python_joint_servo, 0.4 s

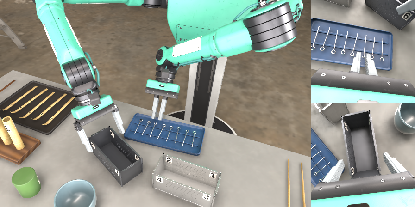R joints 103 44 -118 97 -75 42 -16, 656 -179 73, 22 41 -88, 87 -48 -1, 102. L joints 102 -6 -121 115 -126 82 -46, 471 -81 36, 65 4 -76, 5 -100 -1, 13. Torso joints 591. Camera 1092 133 646, -72 -26 -64, -34 94 1
right.servo_j([1.792, 0.770, -2.067, 1.698, -1.309, 0.738, -0.279])
right.gripper.move(0.102)
left.servo_j([1.786, -0.107, -2.113, 2.008, -2.204, 1.426, -0.796])
left.gripper.move(0.013)
torso.move(0.591)

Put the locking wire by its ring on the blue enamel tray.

right.servo_j([1.893, 0.840, -2.018, 1.746, -1.248, 0.864, -0.296])
left.servo_j([1.886, -0.075, -2.001, 2.078, -2.088, 1.472, -0.830])
